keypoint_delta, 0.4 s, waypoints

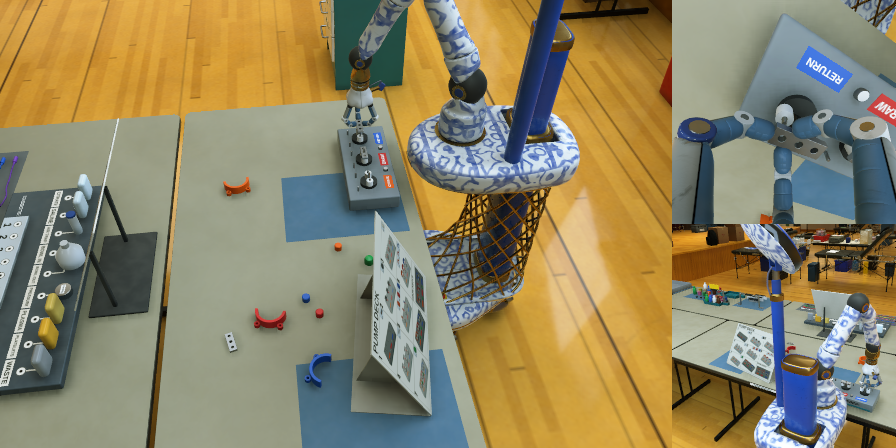R 59 1257 1651, -1 100 0, 9 0 -100, 21, tips 0 -18 132, 16 8 133, -17 8 133. Base. Camera 2166, -1 73 69, 100 1 0

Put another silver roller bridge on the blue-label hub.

R500505505502502468498498498t500501500i490498494m509497494 B500500500
